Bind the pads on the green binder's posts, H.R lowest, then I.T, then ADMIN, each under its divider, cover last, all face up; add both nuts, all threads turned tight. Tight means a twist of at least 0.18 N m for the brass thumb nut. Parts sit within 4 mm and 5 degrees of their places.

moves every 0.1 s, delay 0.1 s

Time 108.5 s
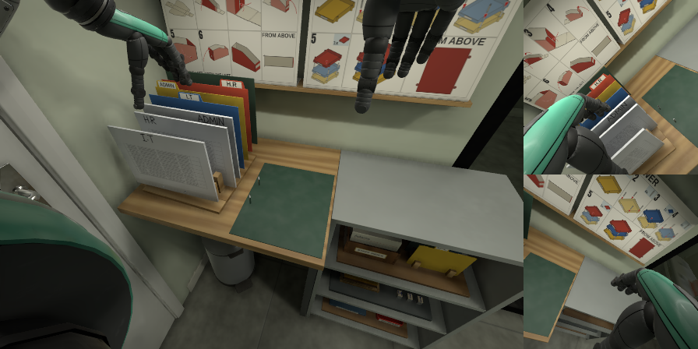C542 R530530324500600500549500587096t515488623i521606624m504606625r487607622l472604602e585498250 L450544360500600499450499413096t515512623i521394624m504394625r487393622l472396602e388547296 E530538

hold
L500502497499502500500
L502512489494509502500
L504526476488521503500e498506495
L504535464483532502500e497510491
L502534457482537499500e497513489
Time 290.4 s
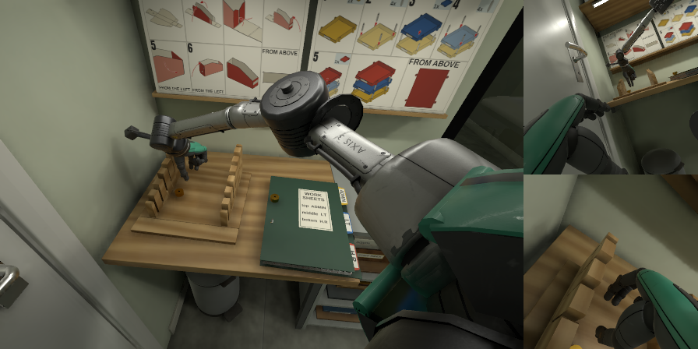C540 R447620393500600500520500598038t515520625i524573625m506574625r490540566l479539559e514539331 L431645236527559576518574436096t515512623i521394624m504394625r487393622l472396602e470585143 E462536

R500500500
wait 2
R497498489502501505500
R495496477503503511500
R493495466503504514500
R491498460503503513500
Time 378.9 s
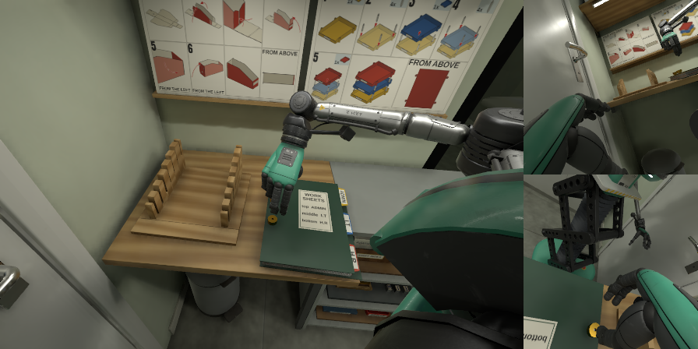C540 R517602347500600501461500408038t514521624i523573625m506574625r490540566l478539559e587542320 L431645236527559576518574436096t515512623i521394624m504394625r487393622l472396602e470586143 E462536

R532481479499481500500
R534484477499481500500
R535487477500481499500
R536491476500481499500
R535494477499481499500
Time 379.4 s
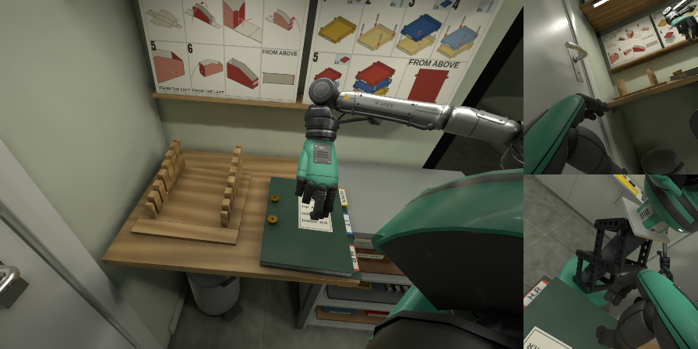C540 R535592335500600501497501400038t514521624i523573625m506574625r490540566l478539559e598535309 L430645236527559576518574436096t515512623i521394624m504394625r487393622l472396602e470586143 E462536

R532496479499482499500e517494478
R520498486499489499500
R508499494499496500500
hold
hold
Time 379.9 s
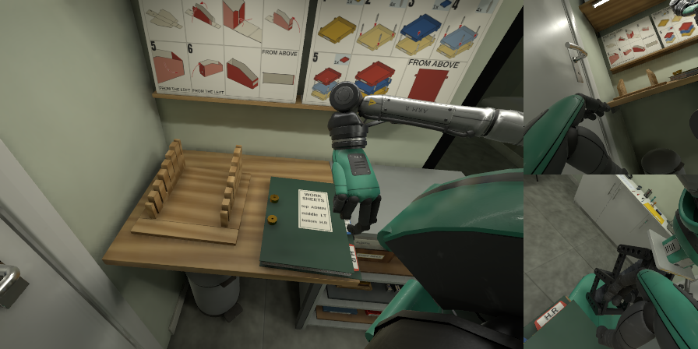C540 R546590328500600500517500402038t514521624i523573625m506574625r490540566l478539560e603533303 L430645236527559576518574436096t515512623i521394624m504394625r487393622l472396602e470586143 E462536

hold
R500500500
hold
hold
hold
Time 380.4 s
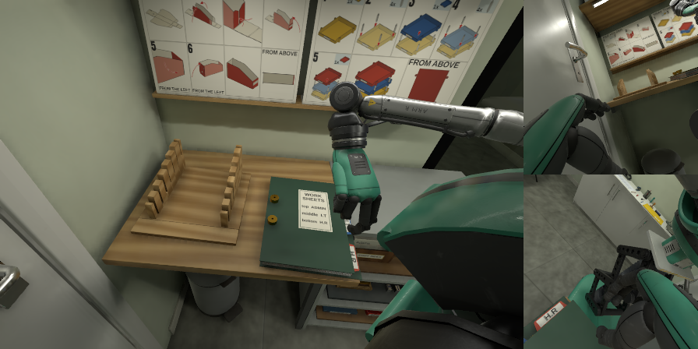C540 R546590328500600500517500402038t514521624i523573625m506574625r490540566l478539560e603534303 L430645236527559576518574436096t515512623i521394624m504394625r487393622l472396602e470586143 E462536

hold
hold
hold
hold
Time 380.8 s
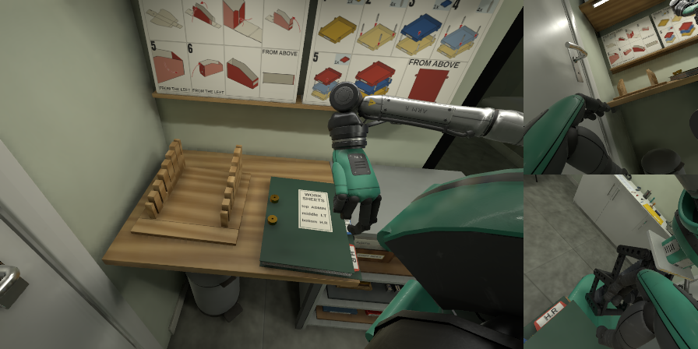C540 R546590328500600500517500402038t514521624i523573625m506574625r490540566l478539560e603534303 L431645236527559576518574436096t515512623i521394624m504394625r487393622l472396602e470586143 E462536

hold
hold
R500500500
done
